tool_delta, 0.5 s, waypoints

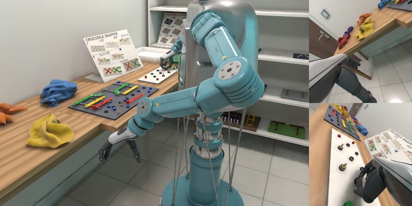R 75 551 1806, -10 99 -3, -94 -11 -32, 0, tips 17 35 106, 19 53 108, 7 44 67. L -113 541 743, 0 100 0, 100 0 -7, 96, tips 15 12 123, 21 -106 124, 4 -106 125. Base. Camera 569, 0 41 91, 100 0 0

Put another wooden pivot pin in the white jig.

R501500500500501499513t500490501i499511500m500500505 L501499500 B500501500
